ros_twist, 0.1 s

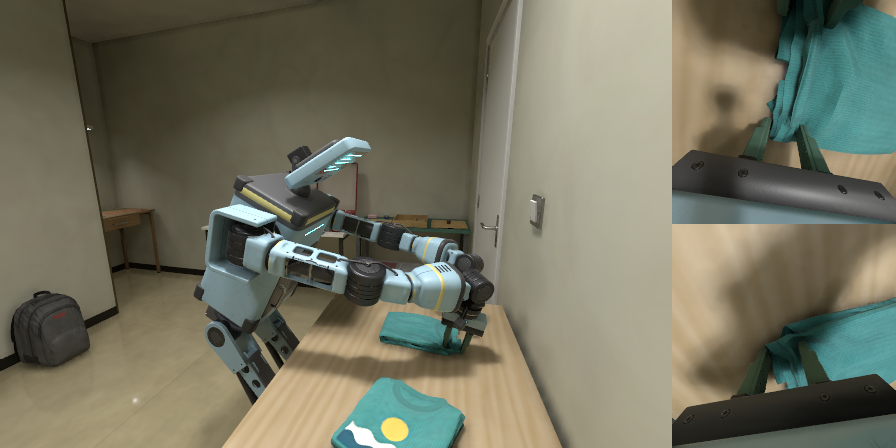R 622 -69 803, -20 13 -97, -98 2 21, 40. L 620 67 799, -22 -15 -97, -98 3 21, 36. Base. Camera 559 -966 1346, -30 93 -20, 95 31 -2

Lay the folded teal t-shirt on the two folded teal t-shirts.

right_twist: {linear: {x: 0.000, y: 0.000, z: 0.000}, angular: {x: 0.00, y: 0.00, z: 0.00}}
right_gripper: {position: 0.040}
left_twist: {linear: {x: 0.002, y: 0.004, z: 0.000}, angular: {x: 0.00, y: 0.00, z: 0.00}}
left_gripper: {position: 0.026}
cmd_vel: {linear: {x: 0.000, y: 0.000}, angular: {z: 0.00}}
